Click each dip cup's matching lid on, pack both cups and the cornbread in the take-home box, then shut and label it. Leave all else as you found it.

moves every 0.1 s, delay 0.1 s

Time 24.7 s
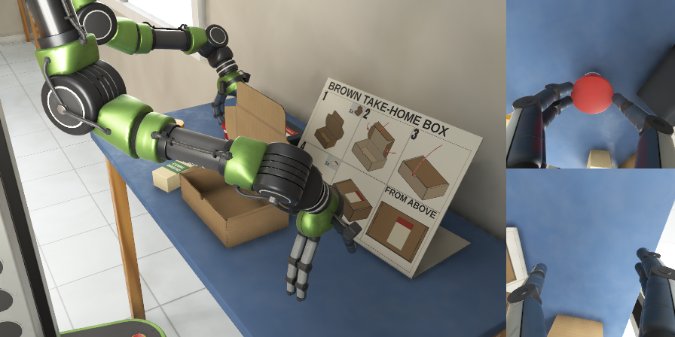C530 R529652437512599500428509431126t500425646i512574647m488574647e431579455 L481662614498600501578502437056t500540645i512467647m488467647e400578579

hold
hold
L499502500t500487498i500510498m500510498
L499504500t500484497i500512497m500512497
L499505500m500513497
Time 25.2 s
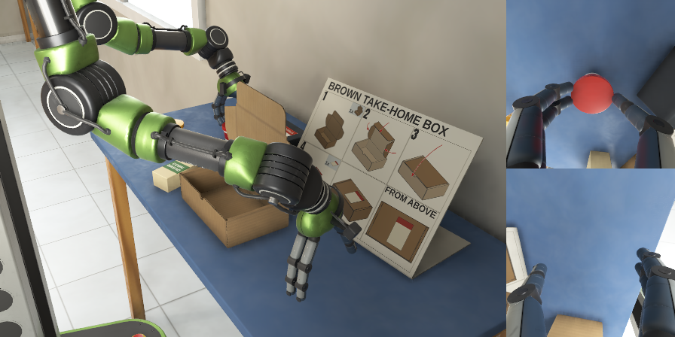C530 R529652437512599500428508431126t500425646i512574647m488574647e431579455 L481662614498600501578502437055t500540645i512467647m488467647e400578579

L499506500
L499507500i500513498
L499508500
hold
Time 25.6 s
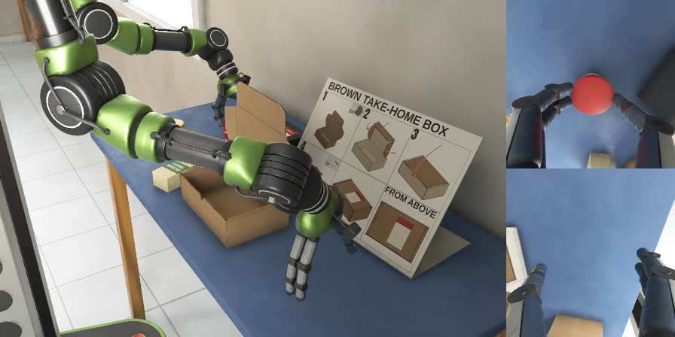C530 R529652437512599500428509431126t500425646i512574647m488574647e431578455 L482663614499600501578502437055t500539645i512467646m488467646e401578579

L498507500
hold
hold
hold
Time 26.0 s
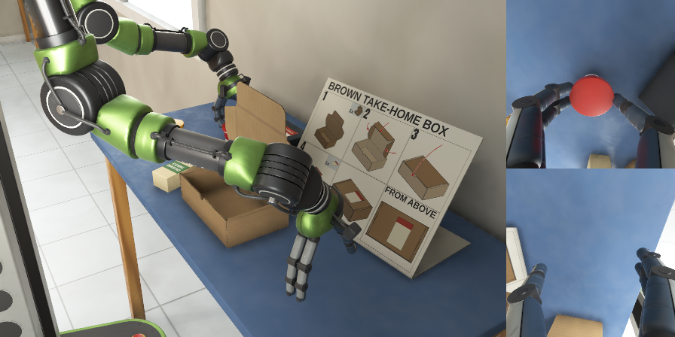C530 R529652437512599500428509431126t500425646i512574647m488574647e431578455 L482664614499600501578502437055t500539644i512467646m488467646e401578580

L498502500t500489499i500510499m500510499
L498500500t500496500i500503500m500503500
L498501500t500501500i500499500m500499500
Lt500502500i500498500m500498500
Lt500503500i500497500m500497500
hold
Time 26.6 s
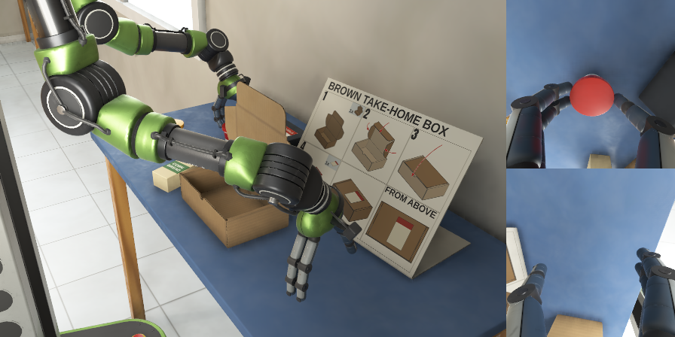C530 R530652437512599500428508431126t500425646i512574647m488574647e431579455 L482664614498600501578502437059t500541645i512465647m488465646e401578579

Li500498500
Li500496500m500496500
Lt500498500
Lt500498501
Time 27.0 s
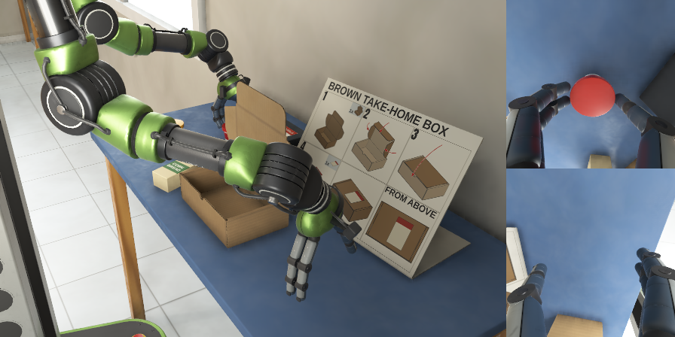C530 R529652437512599500428509431126t500425646i512574647m488574647e431579455 L481664614498600501578502437064t500542645i512461647m488461647e401578579

Lt500495501i500505500m500505500
Lt500495501i500505500m500505500
Lt500495500i500505500m500505500
Lt500501500i500501500m500501500
Lt500495499i500503499m500503499
Lt500490498i500507499m500507499
L499498500t500486498i500510499m500509499
L499490500m500509499
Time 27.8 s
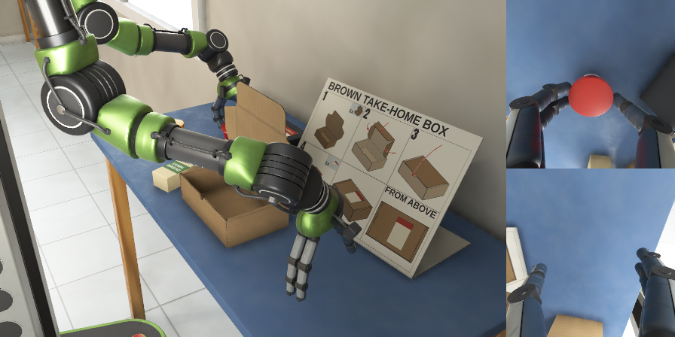C530 R529652437512599500428509431126t500425646i512574647m488574647e431579455 L481664614498600501578502437056t500538645i512464646m488465646e401578579

L497480497500501500500i500511498m500510498
L492473487500504500500i500511498m500511498
L485469475500508500500
L476471461500513500500
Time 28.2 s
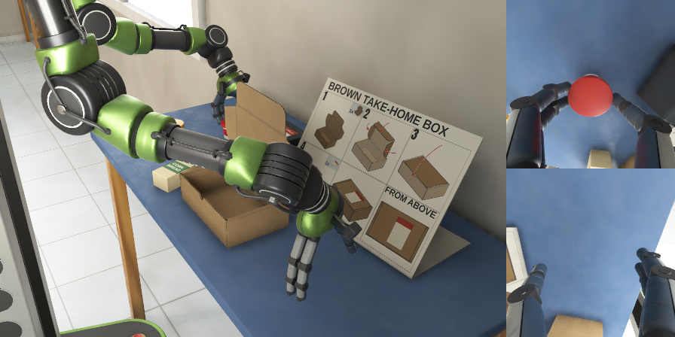C530 R530652437512599500428508431126t500425646i512574647m488574647e431579455 L481659612499600501576502436055t500537645i512465646m488465646e397579576

L470473451500516500500
L467476443500518500500
L467477440499519500500
L469479437499519500500
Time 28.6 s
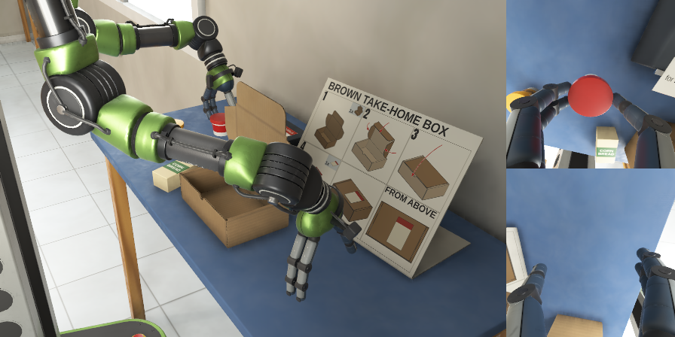C530 R529652437512599500428509431126t500425646i512574647m488574647e431579455 L472651597499600502565502424055t500537645i512465646m488465646e384580568

L472480435499518501500
L476482433499516501500
L480484432499515500500
L485486430499514500500
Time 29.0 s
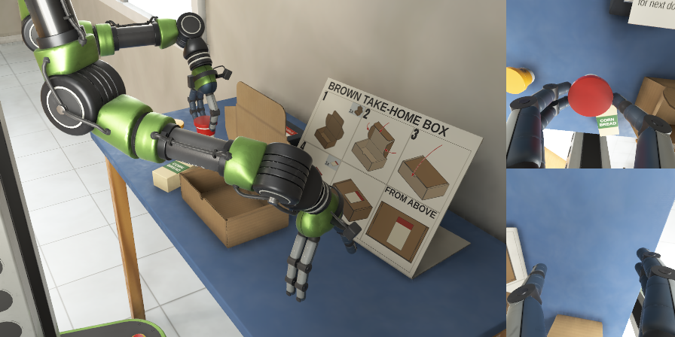C530 R529652437512599500428508431126t500425646i512574647m488574647e431579455 L464645577499600502549503413055t500537645i512465646m488465646e373580565

L489488429499513500500
L494490428499513500500
L497492427499512500500
L504493427499512500500
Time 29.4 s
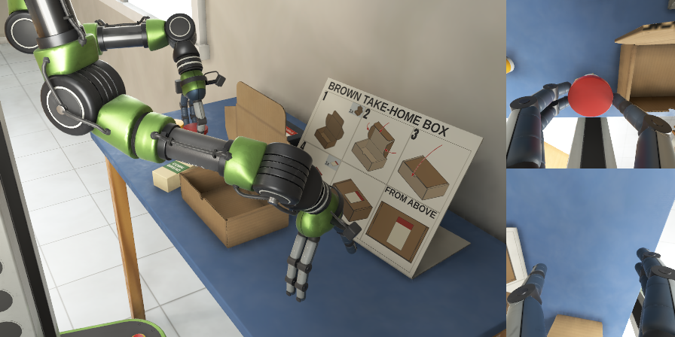C530 R529652437512599500428508431126t500425646i512574647m488574647e431579455 L461641555499600503536503407055t500537645i512465646m488465646e369579568

L509494428499513500500
L516496429499514500500
L523498431499515500500
L531500433498516500500
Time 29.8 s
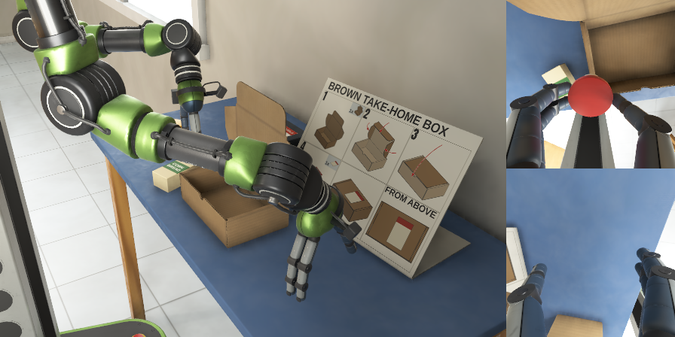C530 R529652437512599500428508431126t500425646i512574647m488574647e431579455 L464640534499600503523503403055t500537645i512465646m488465646e378580569

L537501437498517500500
L542502442498517500500
L544503447499517500500
L539503457499514500500
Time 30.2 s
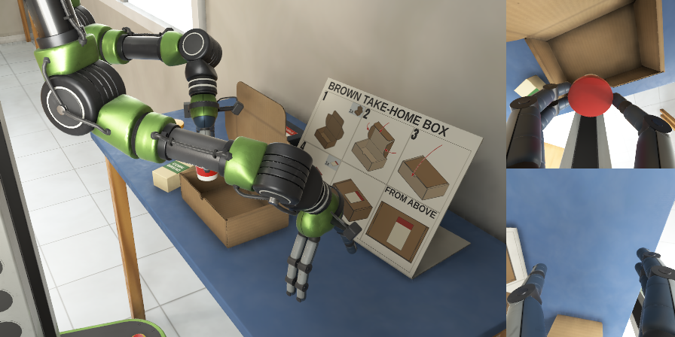C530 R530652437512599500428508431126t500425646i512574647m488574647e431579455 L475641514499600502505502400055t500537645i512465646m488465646e397579562

L530502468499511499500
L517500481
L508499491
hold
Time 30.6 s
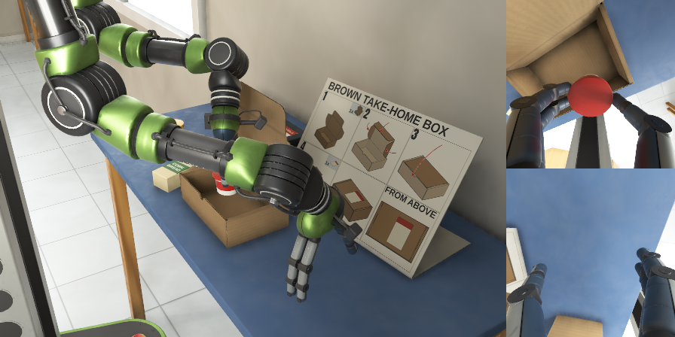C530 R530652437512599500428509431126t500425646i512574647m488574647e431579455 L485642504500600502494502400055t500537645i512465646m488465646e408577557

hold
hold
hold
L499509500
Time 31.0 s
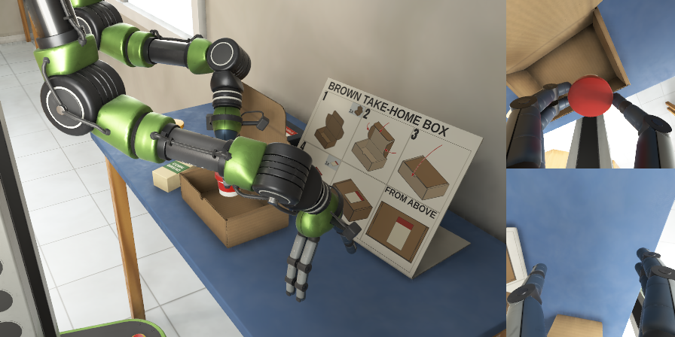C530 R529652437512599500428509431126t500425646i512574647m488574647e431579455 L485641504500600502493502400055t500537645i512465646m488465646e408577557

L499519500
L498530501
L498536501500499500500
L498539501
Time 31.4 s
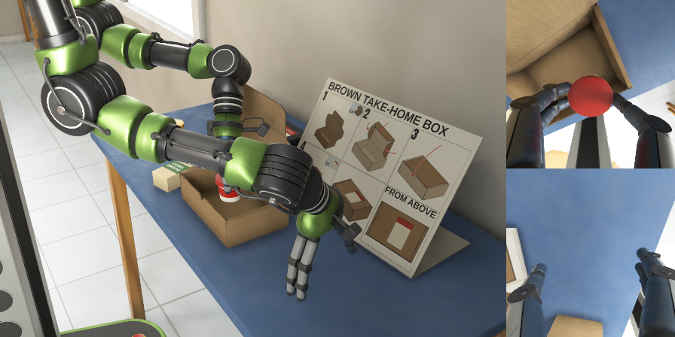C530 R530652437512599500428509431126t500425646i512574647m488574647e431579455 L485647504500600502493502400055t500537645i512465646m488465646e409576556

L499539500
L499535500500500500500
L499530501
L499520501
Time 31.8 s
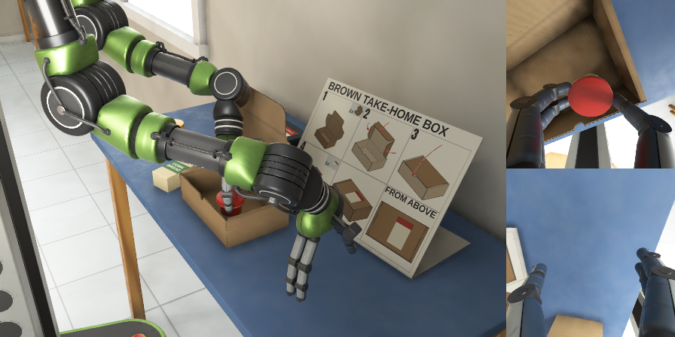C530 R529652437512599500428509431126t500425646i512574647m488574647e431579455 L485660504500600502494502400055t500537645i512465646m488465646e413575554

hold
hold
hold
hold
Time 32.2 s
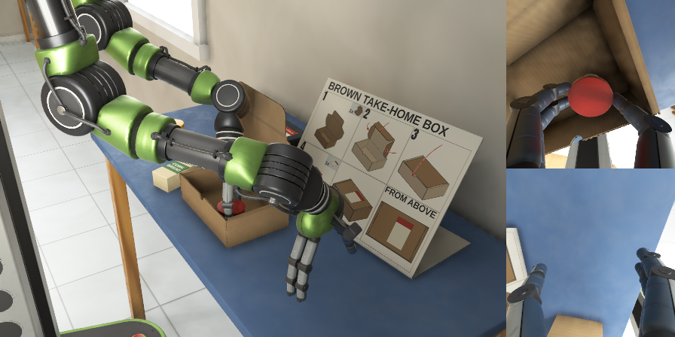C530 R529652437512599500428509431126t500425646i512574647m488574647e431579455 L485663504500600502494502400055t500537645i512465646m488465646e414574554

R501497508499497497500t500501500 L498500501t500491499i500508499m500508499
R504496516498494495500t500504501i500497501m500497501 Lt500497500i500503500m500503500
R509493528497488490500t500502500i500498500m500498500 Lt500501500i500499500m500499500
R512492537496484487500t500504501i500496501m500496501 Lt500502500i500498500m500498500
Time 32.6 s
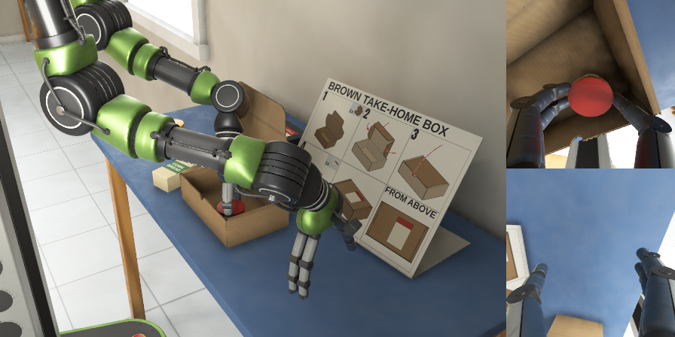C530 R531651441516599499432510428126t500428646i512572647m488572647e430579456 L485664504500600502494502400057t500538645i512464647m488464646e414574554

R515490544495481485500t500499500i500501500m500501500 Lt500503500i500497500m500497500
R517489547495480484500t500498499i500501499m500501499 L499497501t500504500i500496500m500496500
R517489548495480483500t500498499 L499488501t500505500i500495500m500495500
R517489548495480483500 L498476503t500503500
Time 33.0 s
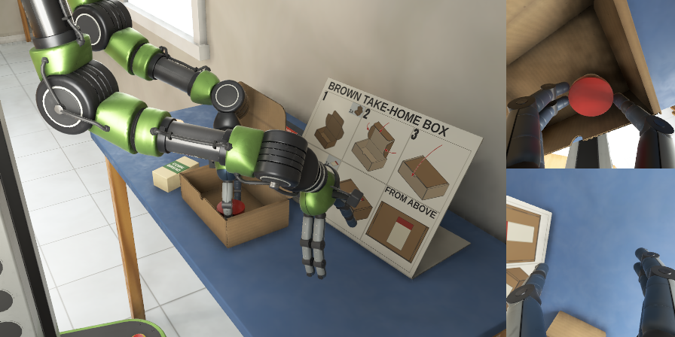C530 R536648454532595498450516415126t500427646i512572647m488572647e427579458 L485663504500600502494502400065t500542645i512460647m488460646e413575554

R517489547495480483500 L491466514500499497500m500497500
R516489546496480483500 L482461529501498495500
R513491539497483486500 L472464545501497493500
R510492531497487489500 L466469557501496491500
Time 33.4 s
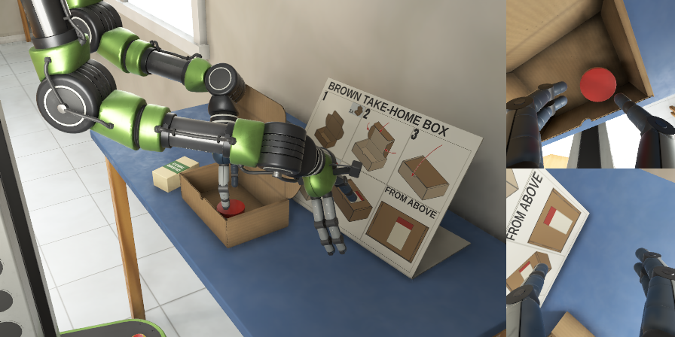C530 R542645468548588502472518406126t500427645i512572646m488572646e427580460 L482652510504600502495502400069t500544645i512458647m488458646e402578560

R506495519498492493500 L463475564501496491500
R503497511 L464479568502495490500
R501498504500498498500 L467483570502495490500
L471487572502494490500
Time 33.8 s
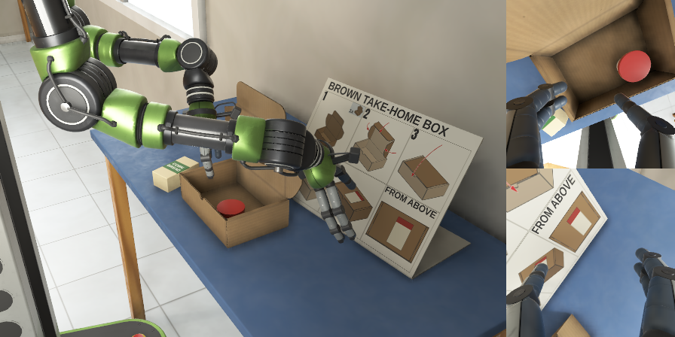C530 R544644473553585504480517404126t500427645i512572646m488572646e427579460 L471645530514599503500503400069t500544645i512458647m488458646e381580569

R499499500 L476492574502494491500
L481497576502494491500
L485501577502494491500
L488504577502494491500
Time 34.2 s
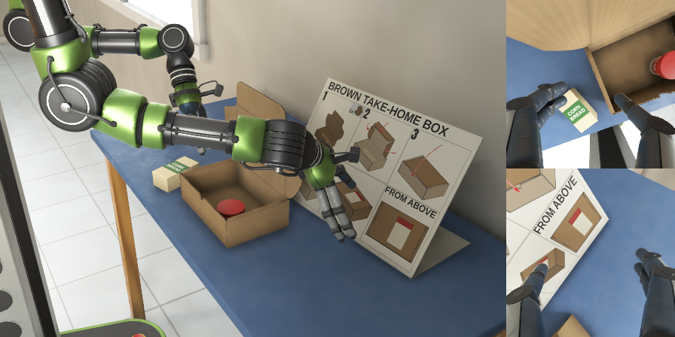C530 R544644473553584505480518404126t500427645i512572646m488572646e427579460 L465644553523597505507504400069t500544645i512458647m488458646e365579568

L490506577501494492500
L491507578501494492500
L491507578502493492500
L490507578502493492500
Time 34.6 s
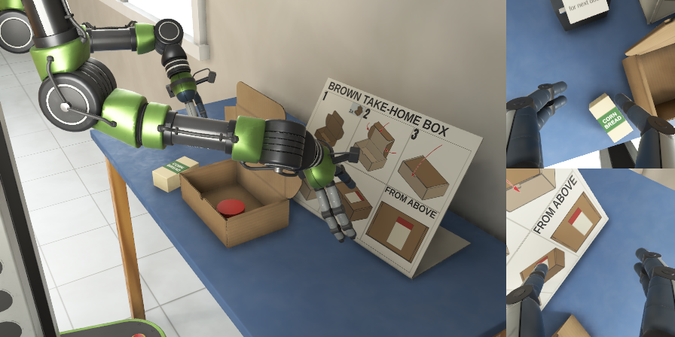C530 R544644473553584505480518404126t500427645i512572646m488572646e427579460 L463645577531595507513503401069t500544645i512458647m488458646e363578560

L490507578502493492500
L489507579502494492500
L489506579502494492500
L488506578502494492500
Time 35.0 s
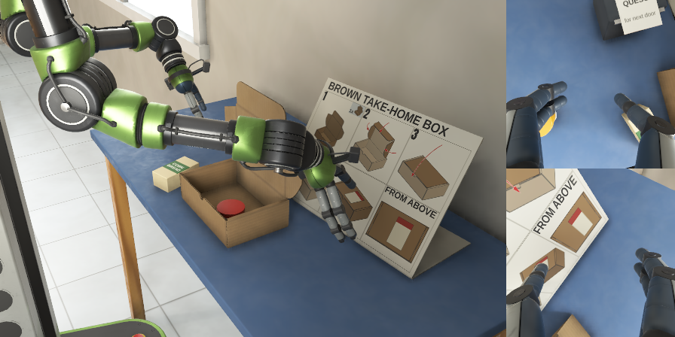C530 R544644473553584505480518404126t500427645i512572646m488572646e427579460 L460647601539592510520503402069t500544645i512458647m488458646e371579557

L488505578502494492500
L487505578502494492500
L486505579502494492500
L485505578501494492500
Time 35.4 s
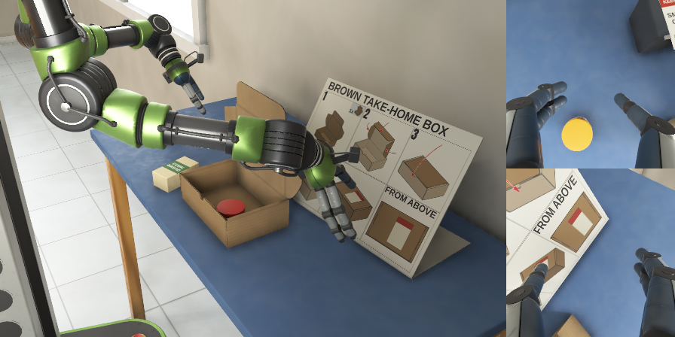C530 R544644473553584505480518404126t500427645i512572646m488572646e427579460 L457649624546588514526502403069t500544645i512458647m488458646e380580563

L484504577501494492500
L485503573501494493500
L487502562502495494500
L489502548502496496500
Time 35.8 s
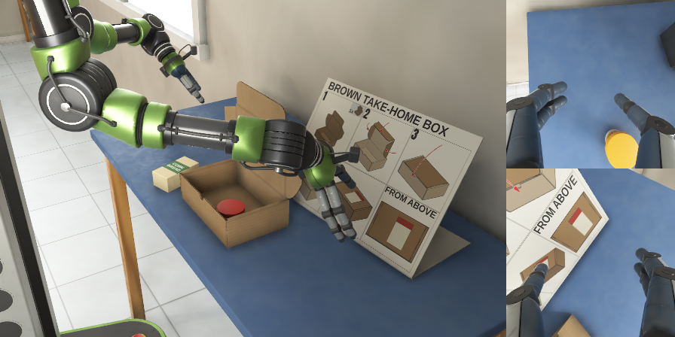C530 R544644473553584505480518404126t500427645i512572646m488572646e427579460 L453650647552583517532500405069t500544645i512458647m488458646e387580577

L493501529501497497500
L496500515
L498499505
hold
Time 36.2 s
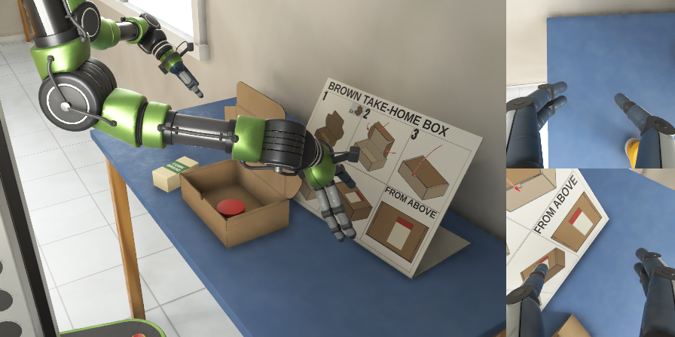C530 R544644473553584505480518404126t500427645i512572646m488572646e427579460 L451651655554582519534500406069t500544645i512458647m488458646e388579582

hold
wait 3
R499499499
L500499498
hold
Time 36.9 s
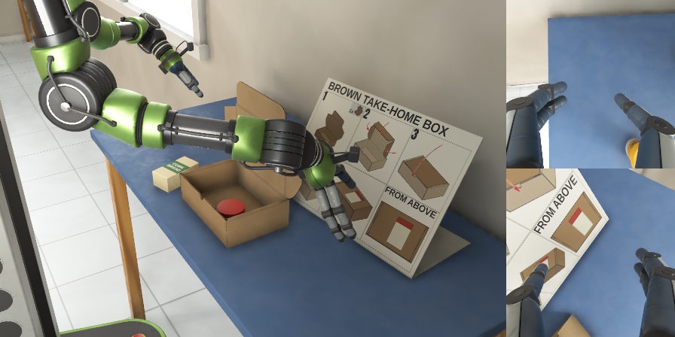C530 R544644473553584505480518404126t500427645i512572646m488572646e427579460 L451651655554582520534500406069t500544645i512458647m488458646e388579582

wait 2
L499499500
hold
B498497500
B491489501
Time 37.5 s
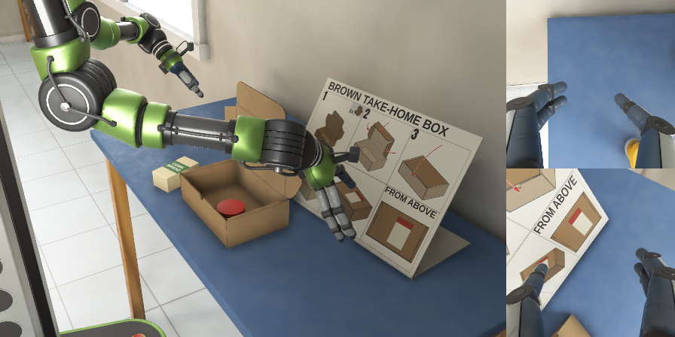C530 R544644473553584505480518404126t500427645i512572646m488572646e427579460 L451651654554582520534500406069t500544645i512458647m488458646e388579582

B481478503
B472466504
B466458505
B462453505
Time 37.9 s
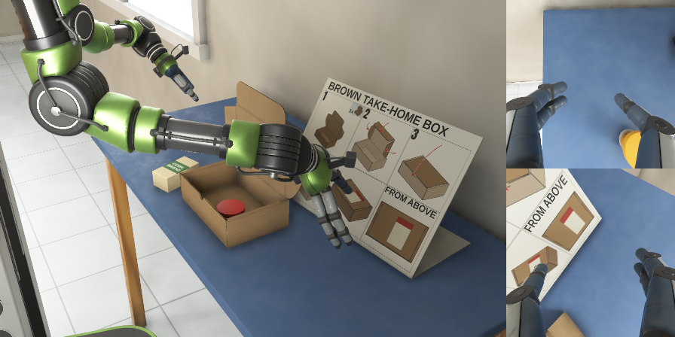C530 R539644463553585504481517403126t500427645i512572646m488572646e420580446 L445651644554582520535499406069t500544645i512458647m488458646e381579566

L499498497 B461453505
B463456505
B469463504
B477472503
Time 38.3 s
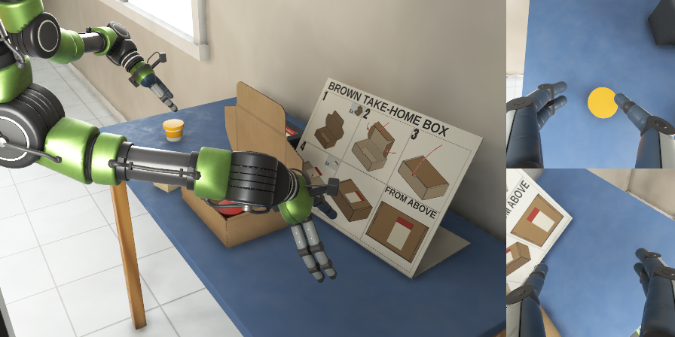C530 R529644441553584506482518403126t500427645i512572646m488572646e412579425 L432650620554582521537500407069t500544645i512458647m488458646e371579546

B487484502
hold
hold
hold
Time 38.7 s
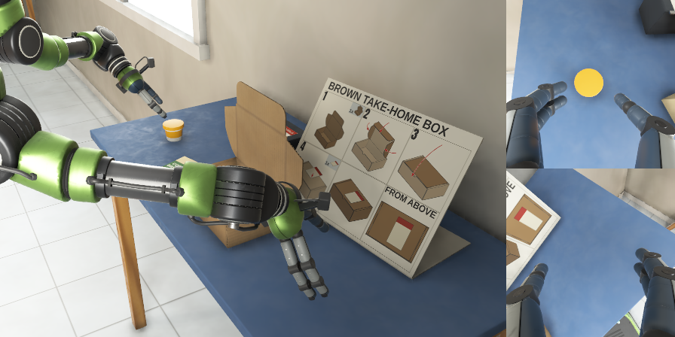C530 R527644435553584506483518403126t500427645i512572646m488572646e410579420 L429650614554582521537500407069t500544645i512458647m488458646e368579541

hold
hold
hold
hold
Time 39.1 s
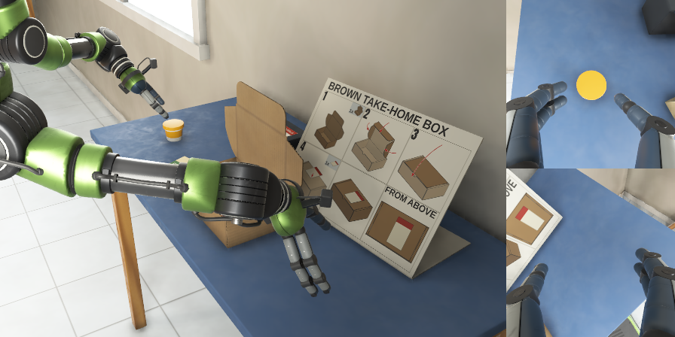C530 R527644437553584506483518403126t500427645i512572646m488572646e410579420 L429651615553582521537500407069t500544645i512458647m488458646e368579541

hold
hold
hold
hold
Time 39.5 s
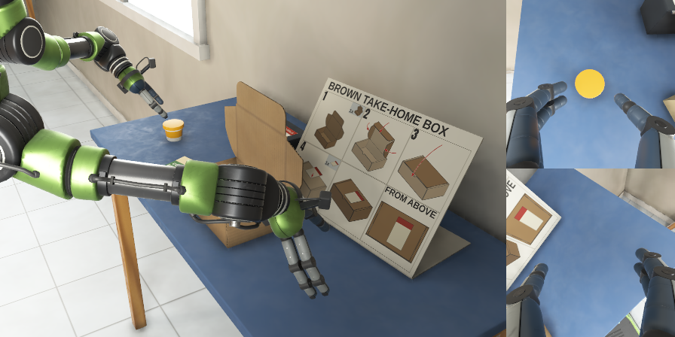C530 R527644436553584506483518403126t500427645i512572646m488572646e410579420 L429651615553582521537500407069t500544645i512458647m488458646e368579541

hold
hold
L503508500t500503500i500496500m500497500
L507517502t500506500i500493500m500493500
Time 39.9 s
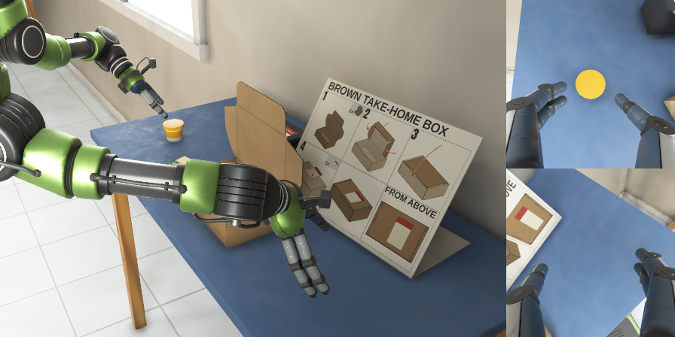C530 R527644436553584506483518403126t500427645i512572646m488572646e410579420 L429651615553582521537500407069t500544645i512458647m488458646e368579541

L511526503t500506500
L512530504
L512530504
L511528504
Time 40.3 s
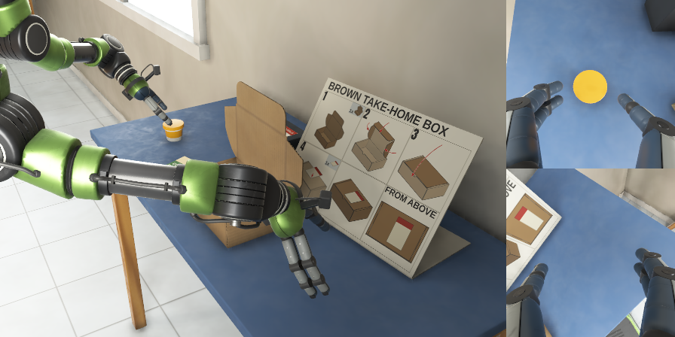C530 R527644436553584506483518403126t500427645i512572646m488572646e410579420 L433658616554582521537500407081t500550645i512452647m488451646e371578547

L510525503
L508521503
L505515501
L503508501
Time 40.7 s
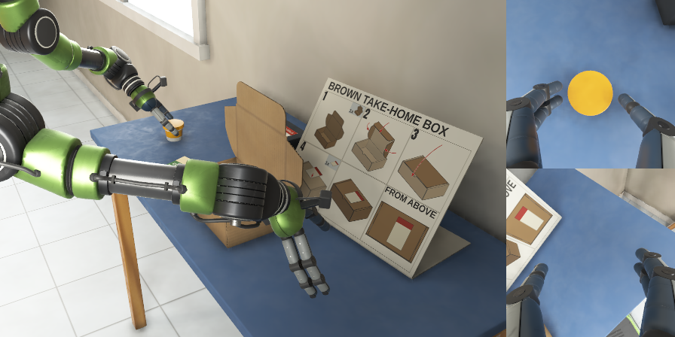C530 R527644436553584506483518403126t500427645i512572646m488572646e410579420 L436666617554582521537500407082t500550645i512451647m488451646e374576553

hold
hold
hold
L499499499
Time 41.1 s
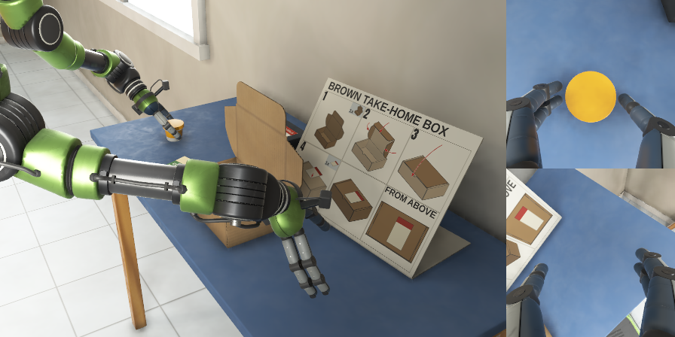C530 R527644436553584506483518403126t500427645i512572646m488572646e410579420 L437668618553582521537500407082t500550645i512451647m488451646e374576554

Lt500496500i500504500m500505500
Lt500495500i500505500
Lt500495500i500505500m500505500
Lt500495500i500505500m500505500
Lt500495500i500505500m500505500
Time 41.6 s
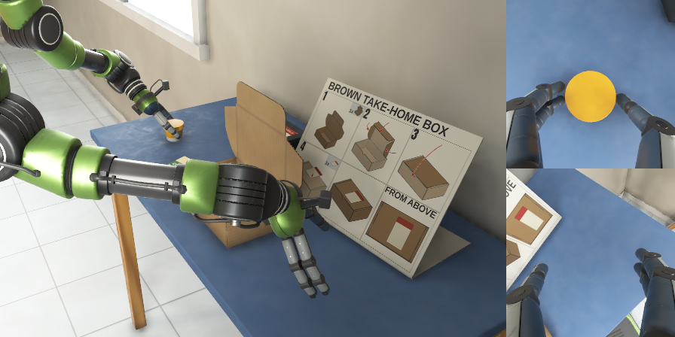C530 R527644436553584506483518403126t500427645i512572646m488572646e410579420 L437668618553582521537500407071t500545645i512456647m488456646e374576554

Lt500495500i500505500m500505500
Lt500495500i500505500m500505500
Lt500495500i500505500m500505500
Lt500495500i500505500m500505500
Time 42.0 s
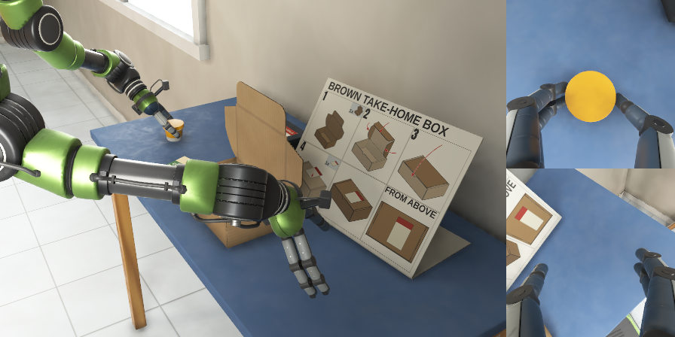C530 R527644436553584506483518403126t500427645i512572646m488572646e410579420 L437668617553582521537500407059t500539645i512462647m488462646e374576554

Lt500495500i500505500m500505500
Lt500495500i500505500m500505500
Lt500499500i500501500m500505500
Lt500501500m500505500
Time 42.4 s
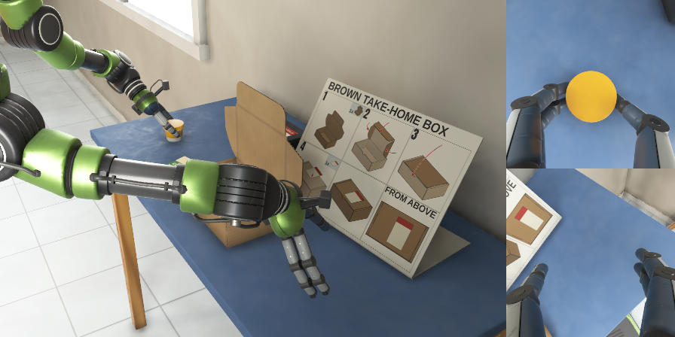C530 R527644436553584506483518403126t500427645i512572646m488572646e410579420 L437668617553582521537500407051t500535646i512465647m488468647e374576554

Lt500501500m500505500
Lm500505500
Lt500496500i500503500m500501500
Lt500490498i500506499m500504499
Lt500486497i500510498m500508498
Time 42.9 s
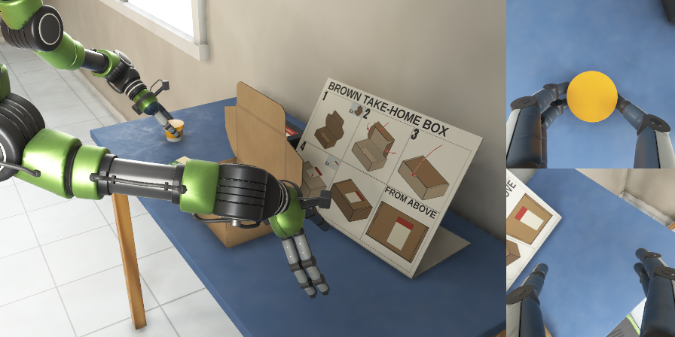C530 R527644436553584506483518403126t500427645i512572646m488572646e410579420 L437668618553582521537500407050t500535646i512465647m488470647e374576554

Lt500487497i500510498m500510498
Lt500487498i500512498m500512498
Lt500488498m500512497
hold
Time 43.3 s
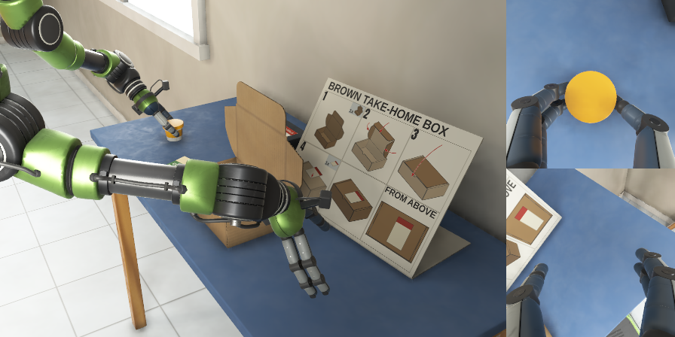C530 R527644436553584506483518403126t500427645i512572646m488572646e410579420 L437668617553582521537500407047t500532645i512466647m488471647e374576554

hold
L500488498
L501478495
L506471482
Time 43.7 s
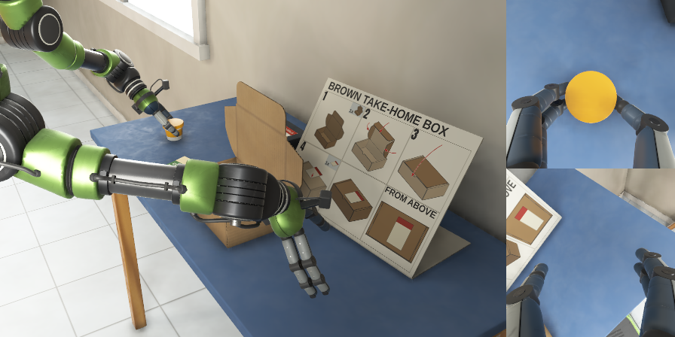C530 R527644436553584506483518403126t500427645i512572646m488572646e410579420 L437666617553582521537500407047t500532645i512466647m488471647e374576552

L512470467
L520473450
L525476439
L528479432
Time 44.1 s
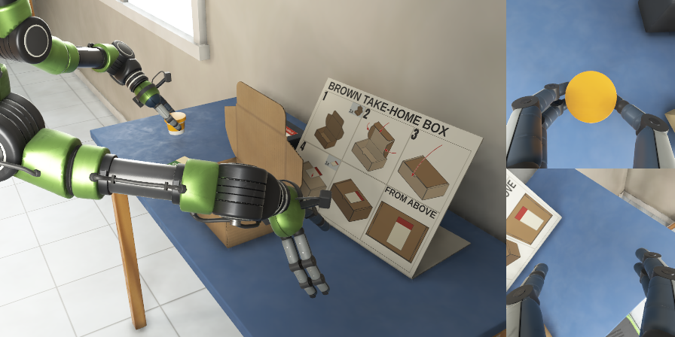C530 R527644436553584506483518403126t500427645i512572646m488572646e410579420 L442657605553582521537500407046t500532645i512466647m488471647e370580538

L529480430
L529481429
L528482429500501499500
L528483428
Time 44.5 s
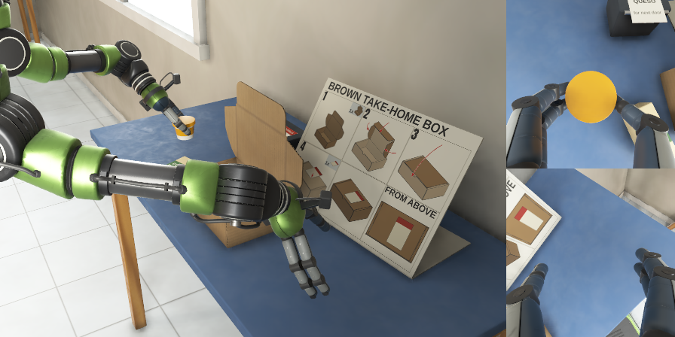C530 R527644436553584506483518403126t500427645i512572646m488572646e410579420 L451652584553582521537501407046t500532645i512467647m488471647e362580525

L528483428
L528484428500501499500
L528484428
L528485428
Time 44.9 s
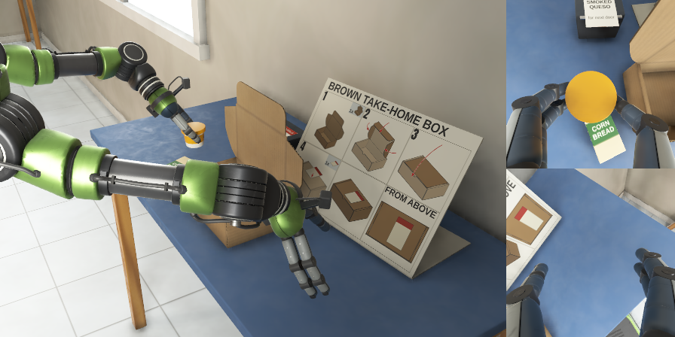C530 R527644436553584506483518403126t500427645i512572646m488572646e410579420 L460647562553582522537501407046t500532645i512467647m488471646e354580520

L529486428499502499500
L533488430
L538490433
L545493436
